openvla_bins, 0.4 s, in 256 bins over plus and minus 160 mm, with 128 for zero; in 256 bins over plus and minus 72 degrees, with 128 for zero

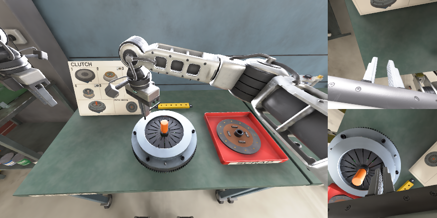R -70 11 413, 0 71 70, -77 -45 45, 5. L -418 -27 396, 0 71 70, 94 24 -25, 24. Base. Head 0 45. Camera 494, 0 -71 -71

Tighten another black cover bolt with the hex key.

92 147 121 128 74 75 0 128 128 128 128 128 128 55 128 128 128 128 128
